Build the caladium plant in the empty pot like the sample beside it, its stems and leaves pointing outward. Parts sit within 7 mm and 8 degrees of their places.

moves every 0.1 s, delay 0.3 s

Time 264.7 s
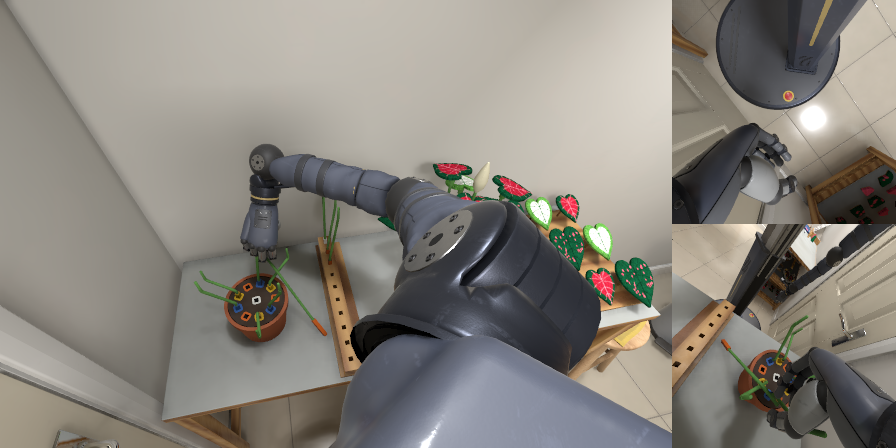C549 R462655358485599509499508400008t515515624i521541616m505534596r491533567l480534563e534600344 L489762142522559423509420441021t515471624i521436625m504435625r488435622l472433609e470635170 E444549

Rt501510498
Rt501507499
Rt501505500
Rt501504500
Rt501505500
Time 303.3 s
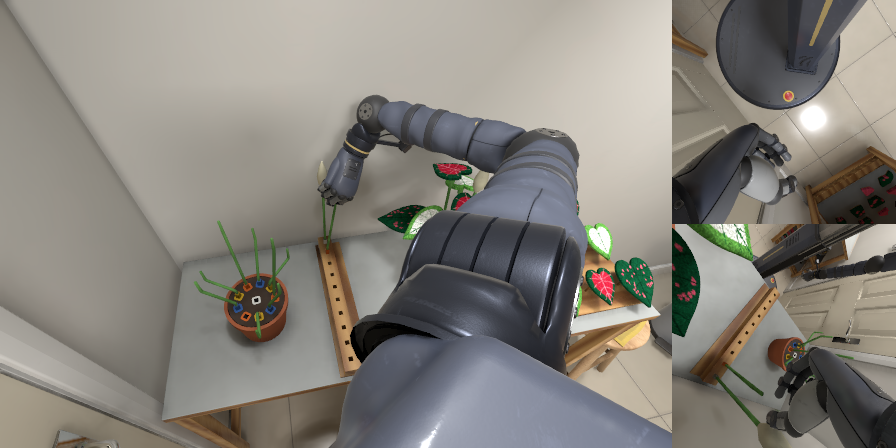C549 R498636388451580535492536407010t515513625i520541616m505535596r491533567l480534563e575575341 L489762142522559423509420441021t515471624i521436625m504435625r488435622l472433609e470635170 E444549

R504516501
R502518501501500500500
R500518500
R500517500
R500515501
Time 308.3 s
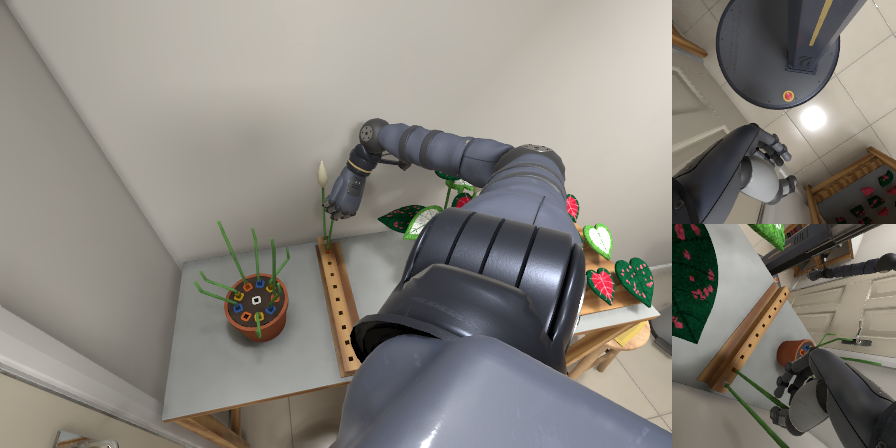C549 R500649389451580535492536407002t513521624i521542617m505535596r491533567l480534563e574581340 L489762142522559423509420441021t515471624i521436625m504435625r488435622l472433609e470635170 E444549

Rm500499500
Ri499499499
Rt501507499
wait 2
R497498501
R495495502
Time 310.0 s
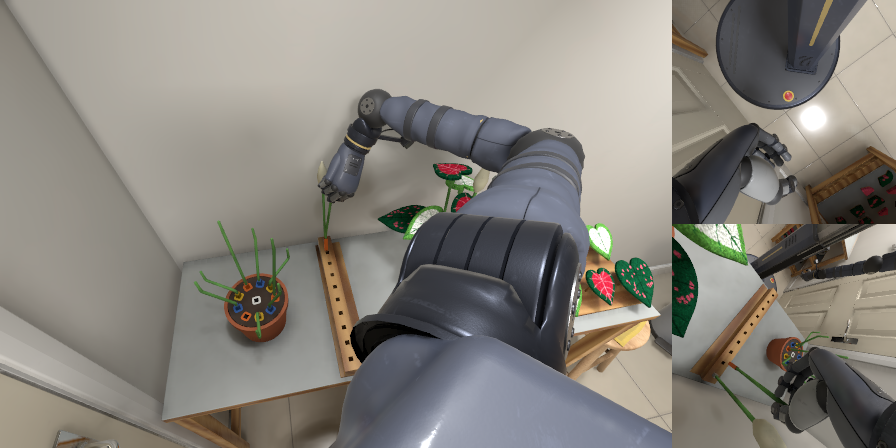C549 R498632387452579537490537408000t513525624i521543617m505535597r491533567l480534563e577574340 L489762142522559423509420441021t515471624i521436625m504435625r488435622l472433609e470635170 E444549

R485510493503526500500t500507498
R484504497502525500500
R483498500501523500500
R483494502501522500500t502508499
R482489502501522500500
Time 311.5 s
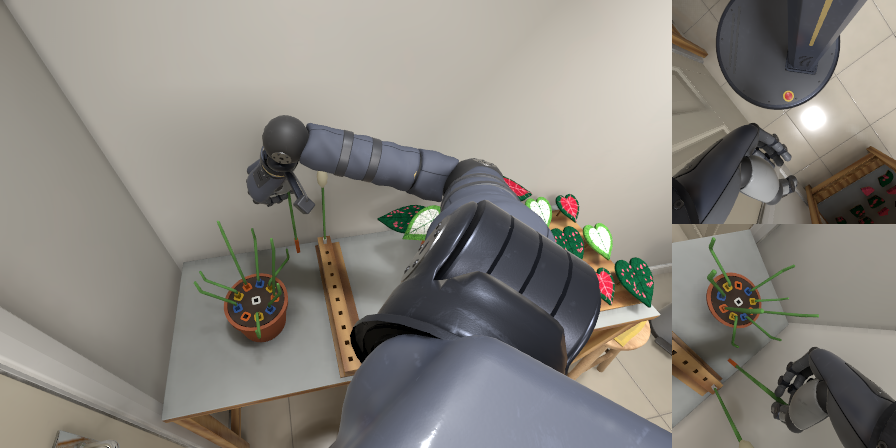C549 R470622374528577558410542488000t513526624i521543617m505535597r491533567l480534563e557590344 L489762142522559423509420441021t515471624i521436625m504435625r488435622l472433609e470635169 E444549

R475480465500519501500e450494504
R479485467499517501500e464470515 Le499500499
R482488468499515502500e474450523
R483491466500516502500e473442521 Le499500499
R482494462499517501500e466443513
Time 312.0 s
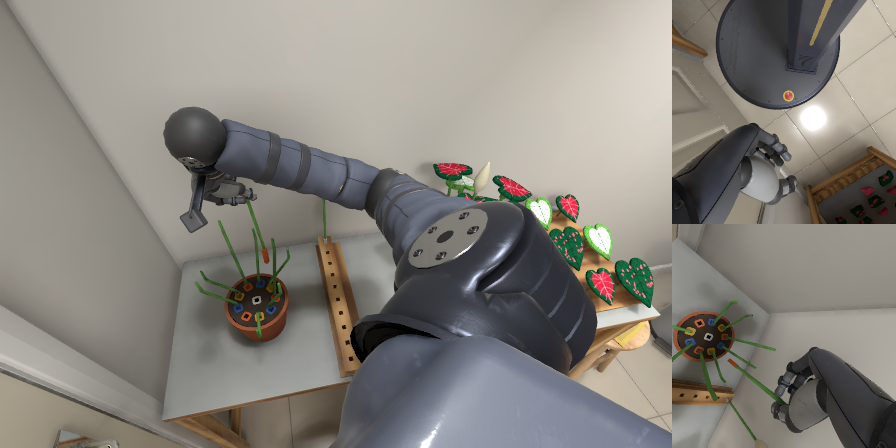C548 R455608356547578542412538527000t513526624i521543617m505535597r491533567l480534563e524597346 L490762142522559423509420441021t515471624i521436625m504435625r488435622l472433609e470635170 E444549

R483498462499517501500e463451504
R484502463500516501500e463462497
R489509473500512501500e473476495
R495515487500507501500e487488497
R500519496e497494500
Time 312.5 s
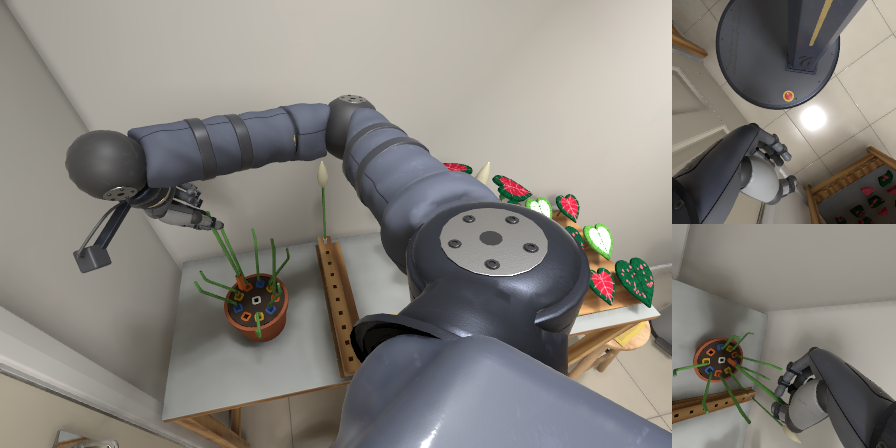C549 R446605336555579527423536552000t514526624i521543617m505535597r491533567l480534563e507569354 L489762142522559423509420441021t515471624i521436625m504435625r488435622l472433609e470635169 E444549

R501519500e500495501
R500516500e500496501
R500513500e500497500 Le501500502
R500507499e500498500
R500502500
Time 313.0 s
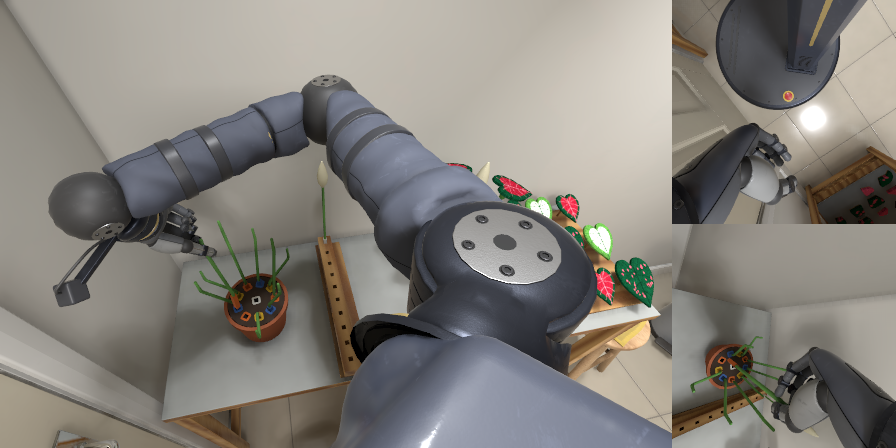C549 R443613330557579522428535559000t514526624i521543617m505535597r491533567l480534563e499561352 L489762142522559423509420441021t515471624i521436625m504435625r488435622l472433609e469635169 E444549

hold
hold
R500501499499499500500
R499502498500497499500e499494500
R499502499500496499500e498491500
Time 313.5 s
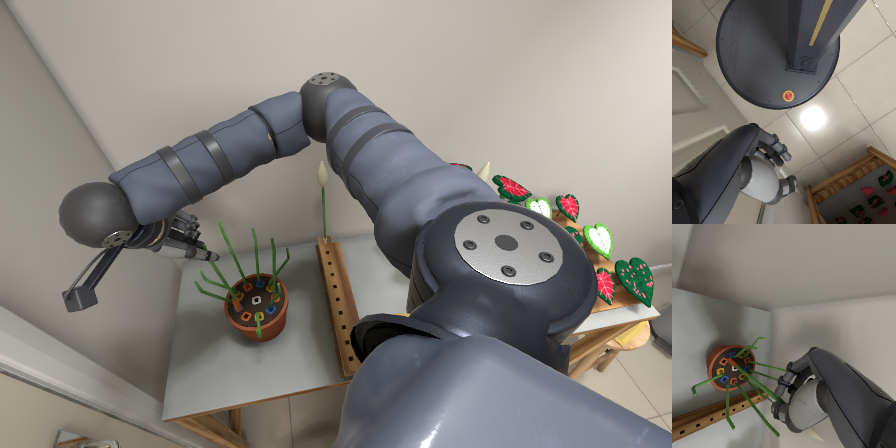C549 R444616330557580522427535559000t514526624i521543617m505535597r491533567l480534563e499560353 L489762142522559423509420441021t515471624i521436625m504435625r488435622l472433609e470635170 E444549

R500502499500496499500e498492500
R500503498500495499500
R500504498500495498500
R500504498500494498500
R500504498500494498500
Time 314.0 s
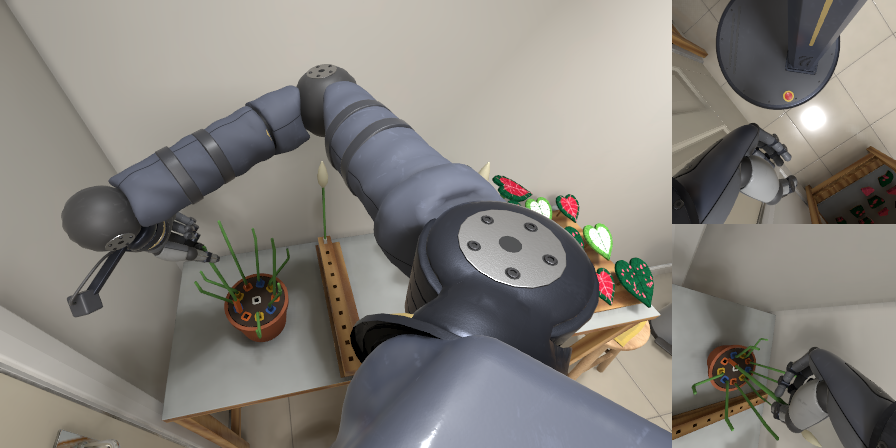C549 R443617329556579525425537555000t514526624i521543617m505535597r491533567l480534563e498558353 L489762142522559423509420441021t515471624i521436625m504435625r488435622l472433609e470635170 E444549

R500504498500494499500
R500504498500495499500
R500503499500496499500
R500503499500496499500
R500502499500497499500
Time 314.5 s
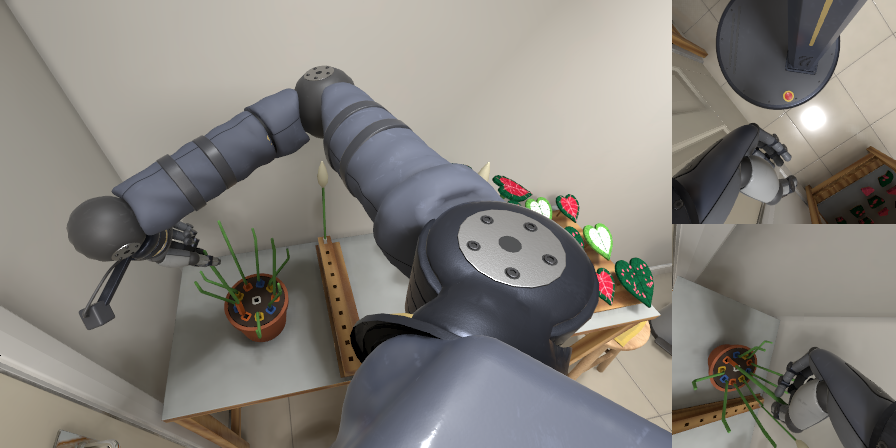C549 R443620329556577531420539546000t514526624i521543617m505535597r491533567l480534563e498558352 L489762142522559423509420441021t515471624i521436625m504435625r488435622l472433609e470635170 E444549

R500502499500497499500
hold
hold
hold
R500503500
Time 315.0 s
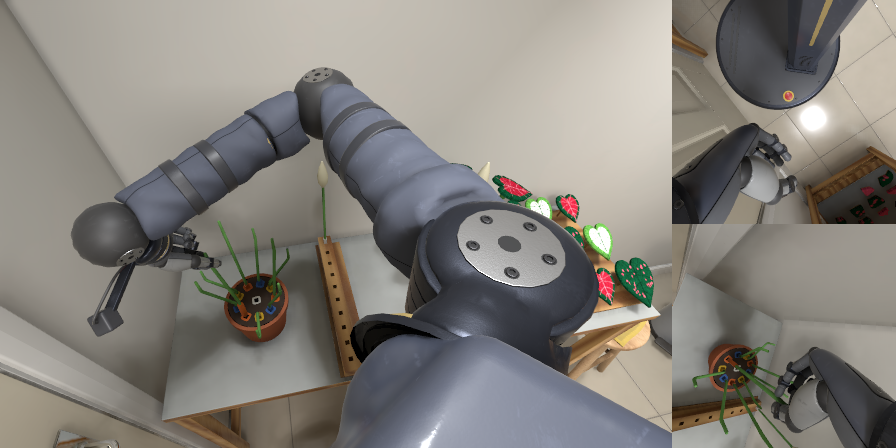C549 R443621328555576535418541541000t514526624i521543617m505535597r491533567l480534563e498559352 L489762142522559423509420441021t515471624i521436625m504435625r488435622l472433609e470635170 E444549

R500505501
R500506501
R500506501
R500506500
R500505500
hold
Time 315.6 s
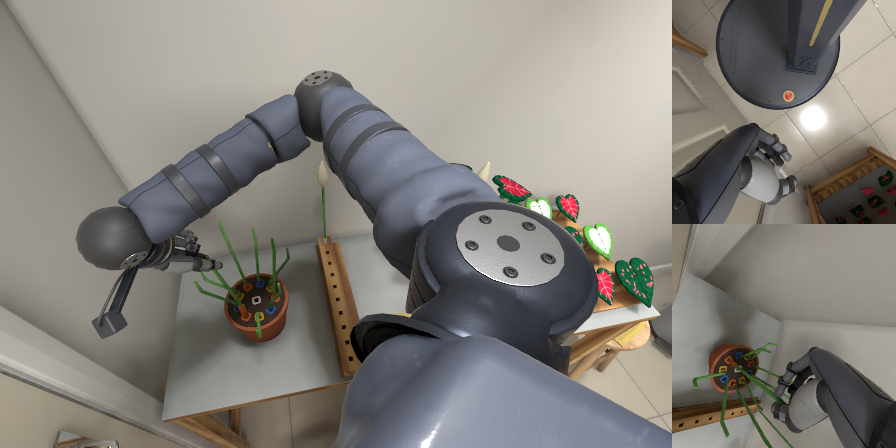C549 R443623328555576535418541541000t514526624i521543617m505535597r491533567l480534563e498560352 L489762142522559423509420441021t515471624i521436625m504435625r488435622l472433609e470635170 E444549

hold
hold
R500506499
R500513498
R500515498
R499514498
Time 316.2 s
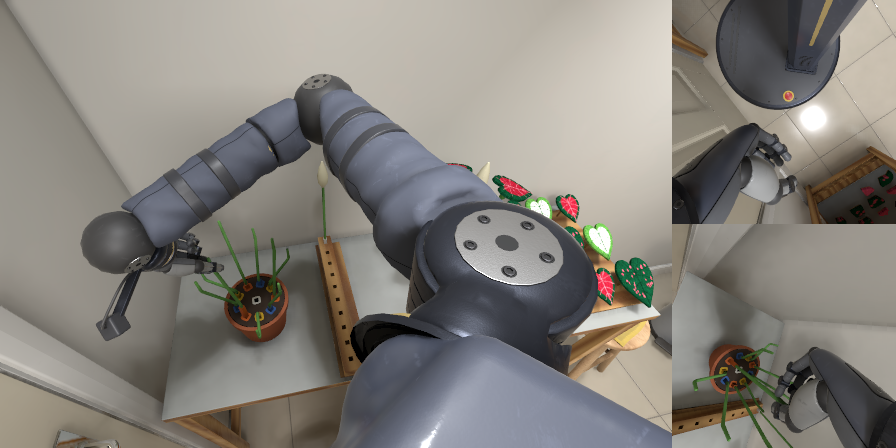C549 R443625329555576535418541541000t514526624i521543617m505535597r491533567l480534563e498561352 L489762142522559423509420441021t515471624i521436625m504435625r488435622l472433609e470635170 E444549

R499511497
R499508498e496501498
R500504499
R500501499
hold
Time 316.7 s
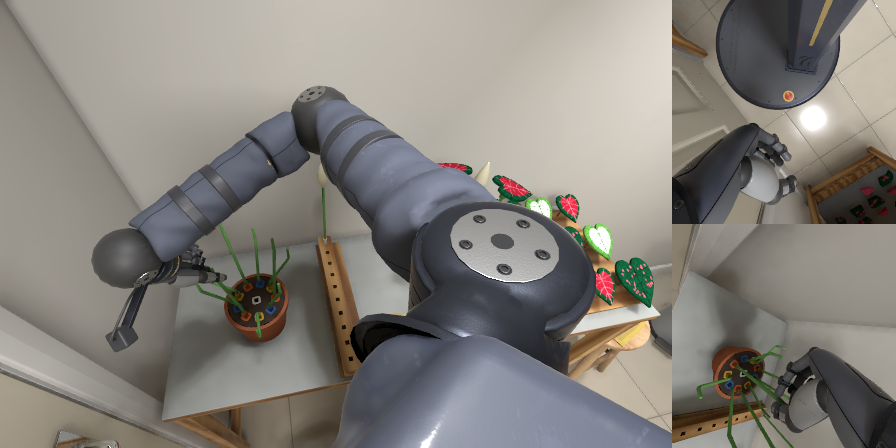C549 R443632327555576535418541541000t514526624i521543617m505535596r491533567l480534563e496565351 L489762142522559423509420441021t515471624i521436625m504435625r488435622l472433609e470635170 E444549

hold
Rt502493500
Rt503492501i499496498m501498499
Rt503492501
Rt501492501i500498499
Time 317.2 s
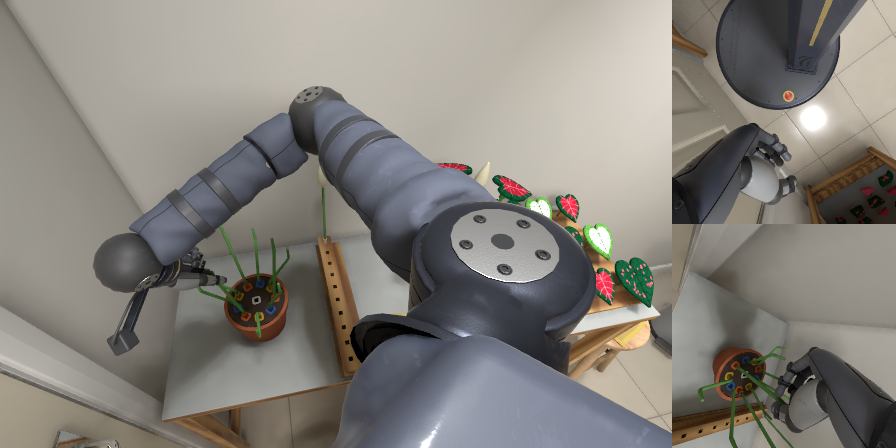C549 R443633327555576535418541541000t513526624i521543617m505535596r491533567l480534563e496564351 L489762142522559423509420441021t515471624i521436625m504435625r488435622l472433609e470635170 E444549

Rt499494500i500501500m500501500
hold
Rt499497500
hold
hold
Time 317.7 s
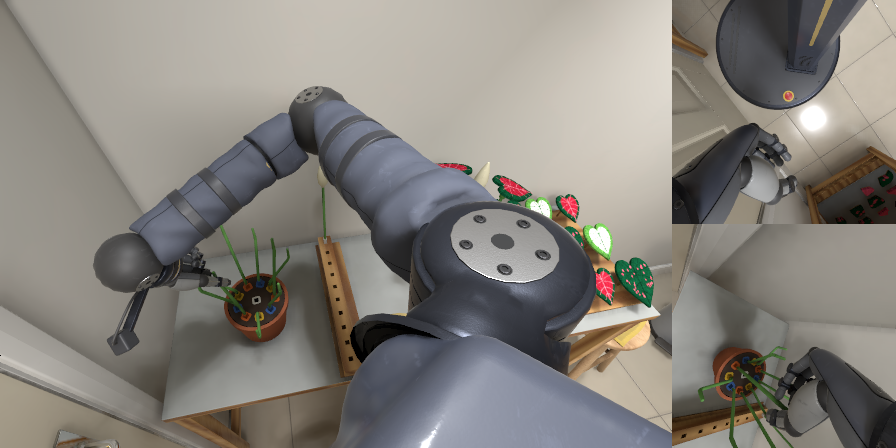C549 R443633327555576535418541541007t516515625i520540615m506533595r491533567l480534563e496564351 L489762142522559423509420441021t515471624i521436625m504435625r488435622l472433609e470635170 E444549

R498497501t500501500
R496493502
R497486501
R499478500
R500474500
R500473500
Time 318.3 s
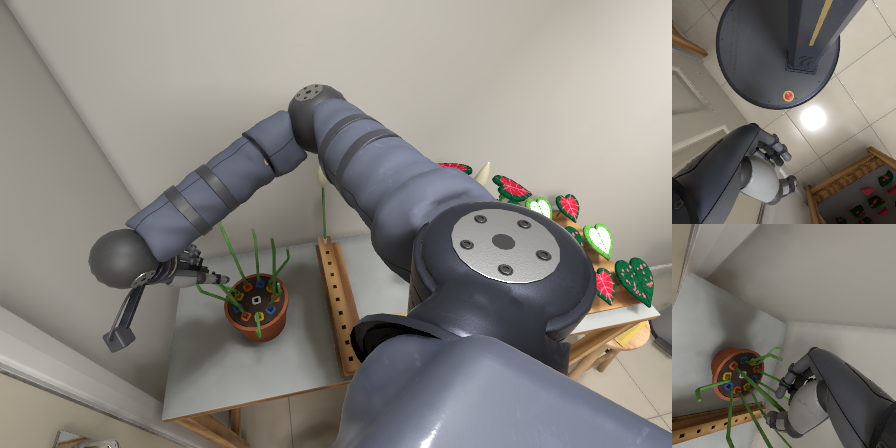C549 R442631328555576535418541541010t515513625i520541615m506534596r491533567l480534563e495564351 L489762142522559423509420441021t515471624i521436625m504435625r488435622l472433609e470635170 E444549

R500477500
R500483500
R500492500
R500498500
hold
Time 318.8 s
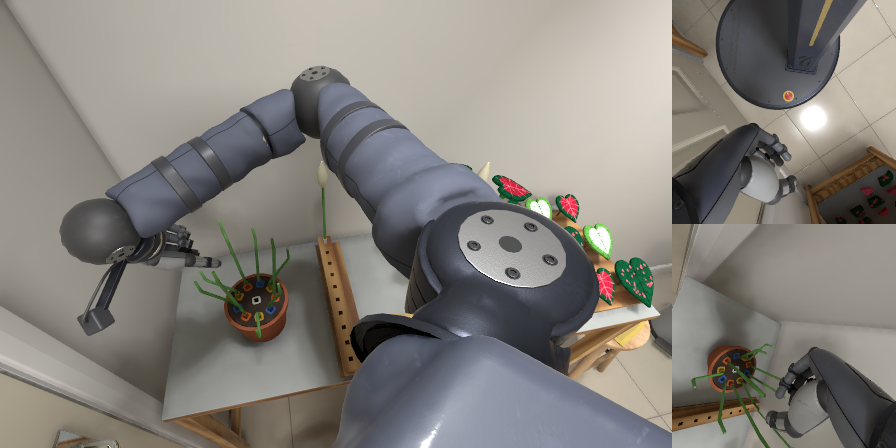C549 R442618328555576535418540541010t515513625i520541615m506534596r491533567l480534563e496558352 L489762142522559423509420441021t515471624i521436625m504435625r488435622l472433609e470635170 E444549

hold
Rt500499500i501503502m500500501
Rt500494500i502518509m499507509
Rt500485501i503540513m499526523r500502500l500501499
Rt500479499i503549508m500552528l500501500
Rt500482498i502546500m501555520r500504500l500503499
Rt500488498i501528496m501545507l499504497
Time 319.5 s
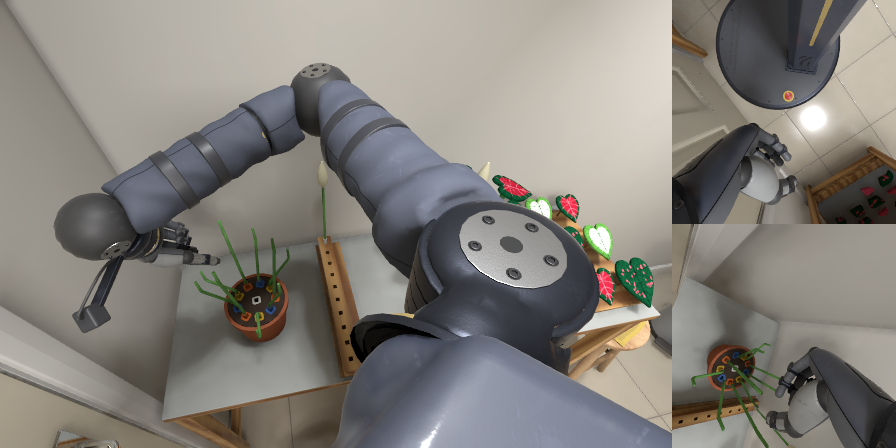C549 R442617328555576535418541541014t515512625i521546619m506535598r491533567l480534563e496557352 L489762142522559423509420441021t515471624i521436625m504435625r488435622l472433609e470635170 E444549

Rm501526500
Rr499502500l499502499
Rr499503499l500501500
R500498502500503501500t500508501i500490501m500491499
R501497505498508502500t500512501i500488501m500488499r500502500
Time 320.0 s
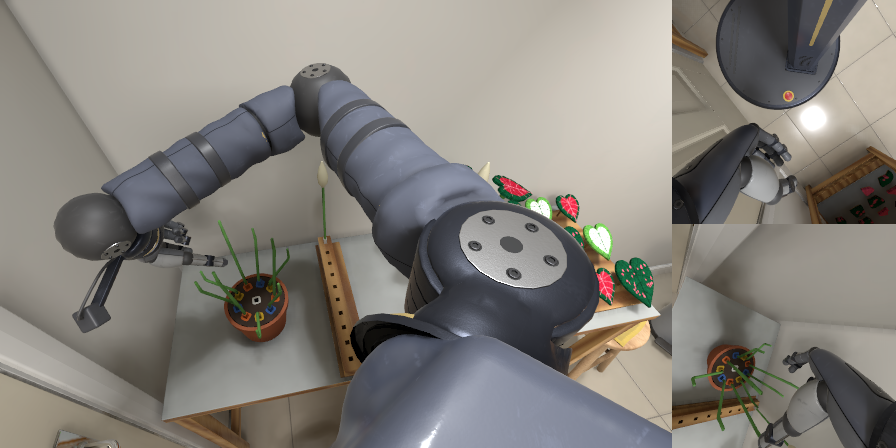C549 R442617328555576535418541541096t515489623i524604625m506599626r491537567l479538560e496557352 L489762142522559423509420441021t515471624i521436625m504435625r488435622l472433609e470635170 E444549

R504495511496514504500t500515501i500487500m500489500e511497505
R507493519495520507500t500513500i500489500m500488500e520496508
R509492525494525509500t500513500i500488500m500488500
R512494529495527509500t500513500i500488500m500488500
R513496529496527510500t500511500i500489500m500488500
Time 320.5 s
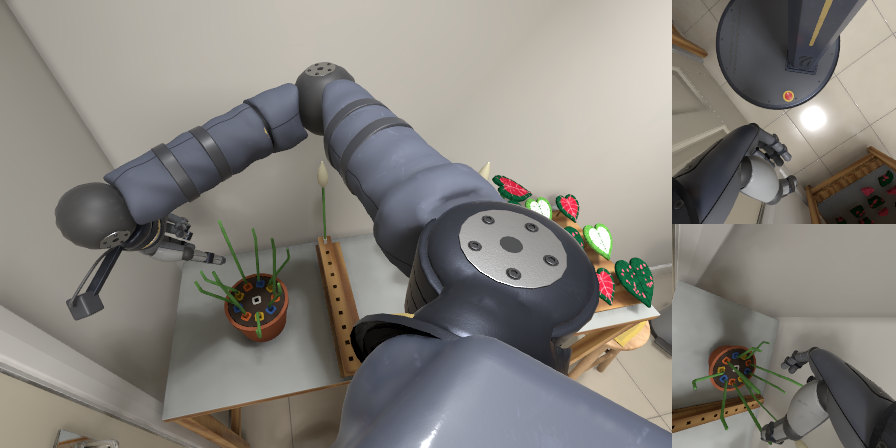C548 R442616330556578526422539549080t515499624i524593625m506595625r490540566l479539560e499557353 L490762142522559423509420441021t515471624i521436625m504435625r488435622l472433609e470635170 E444549

R513498529497527511500t500505500i500499500m500498500r500500499
R514500528498528511500t501515498i499494499m500493499r500500497l500500498
R515502527499528511500t500499500i500499500m500499500r499500500l500499500
R516502527500527511500t501511498i499491499m500491498r500500499l500500499
R518503527501527510500t499496501i500500501m500499501r500500502l500500501e529499501
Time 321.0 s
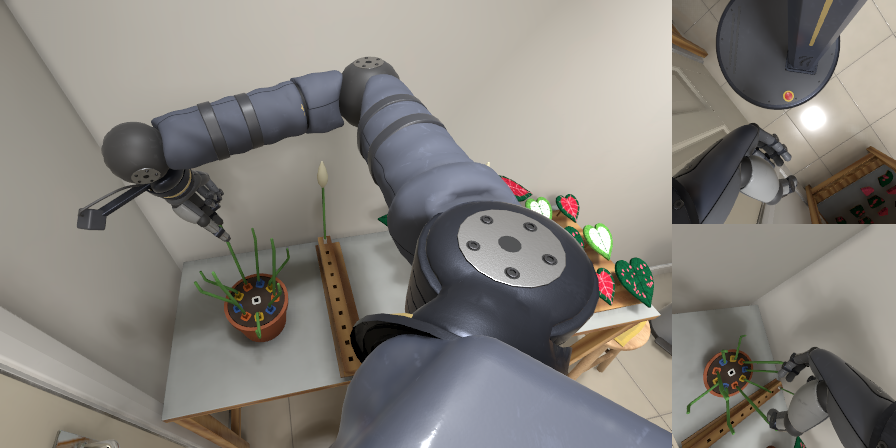C549 R447613342547588495444534576048t515516624i524578625m506579625r490540566l479539560e515557357 L489762142522559423509420441021t515471624i521436625m504435625r488435622l472433609e469635169 E444549

R519502526502527510500i500501500r500500501
R520502526503527511500t499494501m500502501
R521502526504527511500
R523501527505527509500
R524498527506527509500
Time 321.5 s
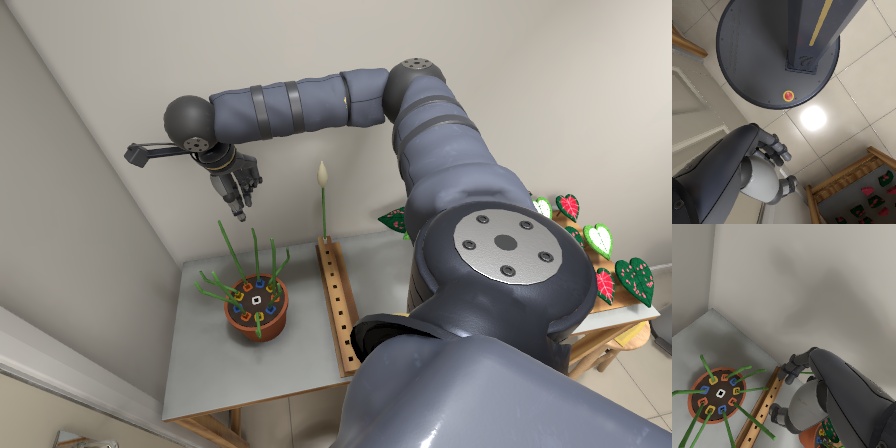C549 R456615358517596476489526596038t515521624i523574626m506575625r490540566l479539559e531558358 L489762142522559423509420441021t515471624i521436625m504435625r488435622l472433609e470635170 E444549

R525497528507527508500
R527495529508528507500
R529492530509528507500
R530489531509527506500
R532486533509527505500
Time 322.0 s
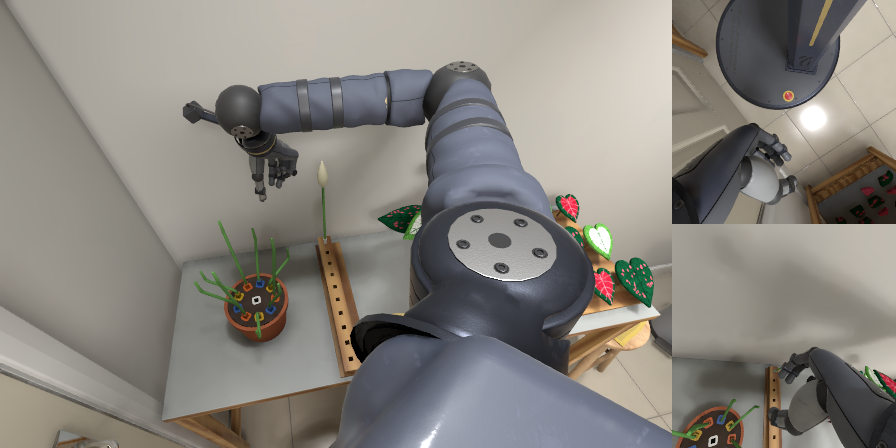C549 R467615373488598485534519592042t515518624i523576625m506575625r490540566l479539559e546559357 L489762142522559423509420441021t515471624i521436625m504435625r488435622l472433609e470635170 E444549

R533484534510527504500
R532484533511527503500
R527490528509523502500e504495499
R518501519506516501500
R509510510504509500500
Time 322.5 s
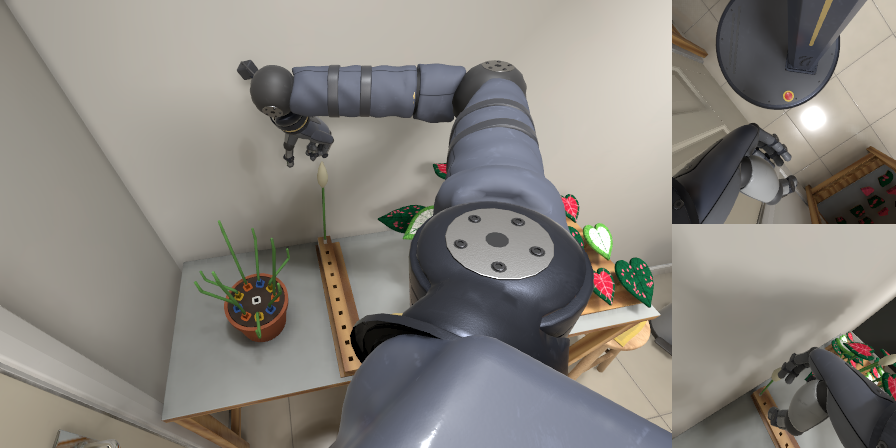C549 R484608392475596512575511566042t515518624i523576625m506575625r490540566l479539559e555557354 L489762142522559423509420441021t515471624i521436625m504435625r488435622l472433609e470635170 E444549

R503517503
R500514500
R500506500500500500500
hold
R500500499
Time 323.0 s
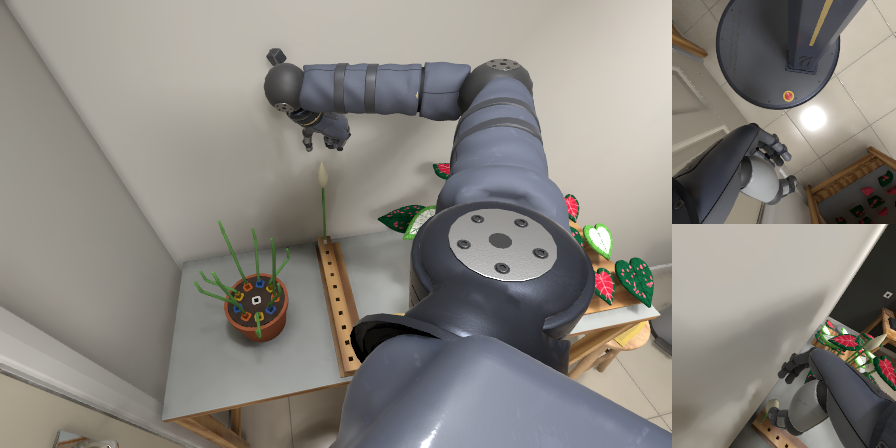C549 R493610402479594528589507545042t515518624i523576625m506575625r490540566l479539559e556557354 L489762142522559423509420441021t515471624i521436625m504435625r488435622l472433609e470635170 E444549

hold
R499504499
R498512498
R497519498
R497521498499501500500
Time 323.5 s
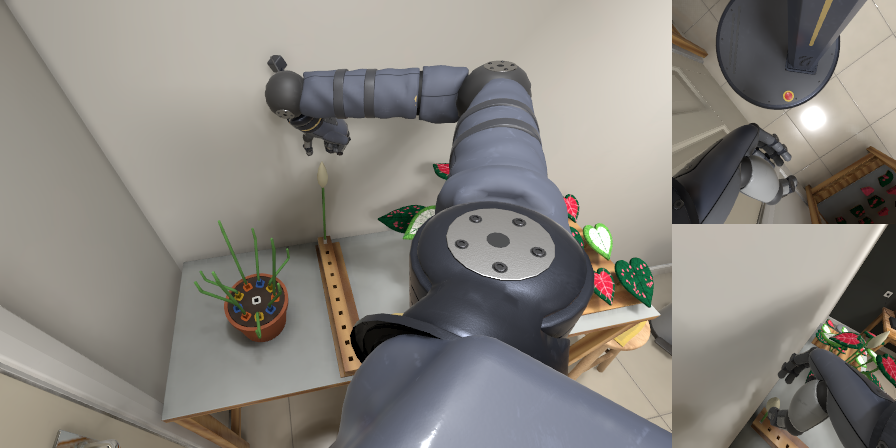C549 R493611402479594528589507545042t515518624i523576625m506575625r490540566l479539559e556557354 L489762142522559423509420441021t515471624i521436625m504435625r488435622l472433609e470635170 E444549

R498521499
R499520499
R500520500
R501519500
R500517499
